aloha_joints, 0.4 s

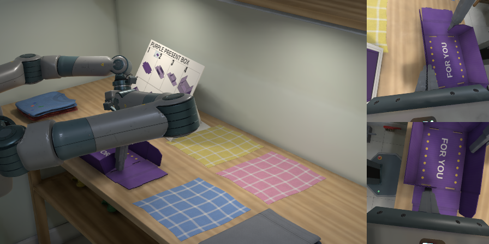R joints 105 44 -110 125 -84 61 -5, 493 -129 826, 1 28 -96, 99 -12 -2, 0. L joints 87 20 -86 74 -66 84 -41, 637 8 837, -30 -37 -88, -95 12 27, 2. Torso joints 564. Base. Camera -564 -1524 1754, 64 65 -41, 71 -71 -3
[1.518, 0.352, -1.509, 1.289, -1.150, 1.469, -0.717, 0.02, 1.831, 0.772, -1.912, 2.190, -1.468, 1.057, -0.083, 0.00, 0.564, 0.000, 0.000, 0.000]

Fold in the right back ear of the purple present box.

[1.517, 0.352, -1.509, 1.289, -1.151, 1.467, -0.717, 0.00, 1.828, 0.918, -1.908, 2.060, -1.373, 1.128, -0.376, 0.00, 0.565, 0.000, 0.000, 0.000]
